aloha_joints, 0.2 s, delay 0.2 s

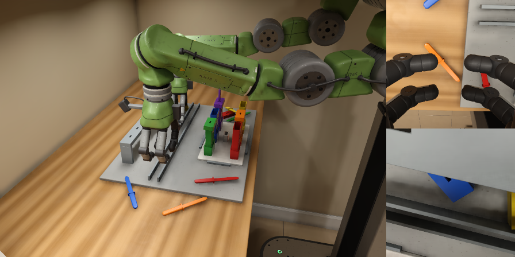R joints -3 18 49 20 155 107 -133, 596 -128 23, -4 15 -99, 19 -97 -16, 126, tips 18 -101 127, 18 102 129, -18 103 128, -18 -102 129. L joints 13 -10 82 36 127 138 -156, 513 298 138, 0 0 -100, -1 -100 0, 24, tips 18 20 131, 18 -20 130, -18 -20 130, -18 20 131. Torso joints 790. Base. Camera 297 865 549, 21 -85 -49, -97 -24 0
[0.228, -0.182, 1.429, 0.637, 2.225, 2.408, -2.724, 0.19, 0.018, 0.020, 0.131, 0.018, -0.020, 0.130, -0.018, -0.020, 0.130, -0.018, 0.020, 0.131, -0.060, 0.307, 0.864, 0.350, 2.697, 1.875, -2.313, 1.00, 0.018, -0.101, 0.127, 0.018, 0.102, 0.129, -0.018, 0.103, 0.128, -0.018, -0.102, 0.129, 0.790, 0.000, 0.000, 0.000]

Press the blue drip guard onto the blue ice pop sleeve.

[0.228, -0.182, 1.429, 0.636, 2.225, 2.409, -2.724, 0.19, 0.018, 0.019, 0.131, 0.018, -0.021, 0.130, -0.018, -0.021, 0.130, -0.018, 0.021, 0.130, -0.102, 0.367, 0.783, 0.373, 2.720, 1.829, -2.078, 1.00, 0.018, -0.101, 0.127, 0.018, 0.102, 0.129, -0.018, 0.102, 0.128, -0.018, -0.102, 0.129, 0.790, 0.000, 0.000, 0.000]
